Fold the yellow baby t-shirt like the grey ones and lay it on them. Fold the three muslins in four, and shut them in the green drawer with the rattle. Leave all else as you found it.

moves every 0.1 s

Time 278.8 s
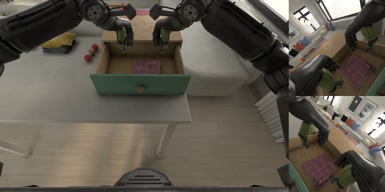C554 R518578370489599500467496594036t515521624i521572625m504572625r487572622l472574609e592556308 L485577371511599500467504406035t515478624i521428625m504428626r488428622l472426609e408545306 E500554

B502508500
B503513500
B503518500
B505524499
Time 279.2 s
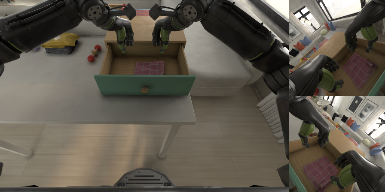C554 R517578370488599500467496594036t515521624i521572625m504572625r487572622l472574609e591556308 L485577371511599500467504406035t515478624i521428625m504428626r488428622l472426609e407545306 E500554

B506529499
B507534499
B508539500
B509543499
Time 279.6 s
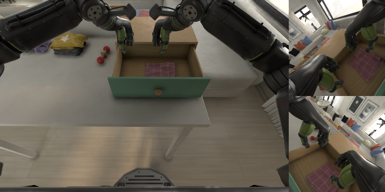C554 R517578370488599500467496594036t515521624i521572625m504572625r487572622l472574609e594556308 L485577371511599500467504406035t515478624i521428625m504428626r488428622l472426609e410545306 E500554

B510547499
B511551499
B511554499
B512557499
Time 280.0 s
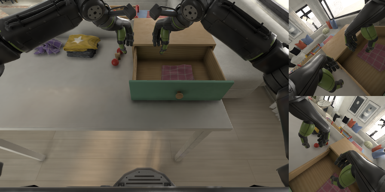C554 R518578370489599500467496594036t515521624i521572625m504572625r487572622l472574609e595556307 L485577371511599500467504406035t515478624i521428625m504428626r488428622l472426609e411545305 E500554

B513560499
B513563499
B513565499
B514566499
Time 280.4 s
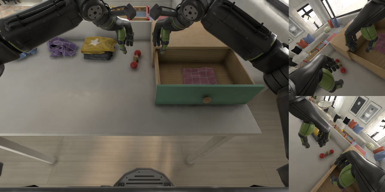C554 R518578370489599500467496594036t515521624i521572625m504572625r487572622l472574609e596556307 L485577371511599500467504406035t515478624i521428625m504428626r488428622l472426609e412545305 E500554

B514567498
B514568498
B515568499
B515568499
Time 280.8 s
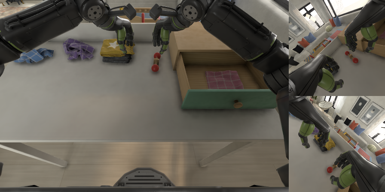C554 R518578370489599500467496594036t515521624i521572625m504572625r487572622l472574609e596556307 L485577371511599500467504406035t515478624i521428625m504428626r488428622l472426609e412545305 E500554

B514568499
B514567499
B514565499
B513563498
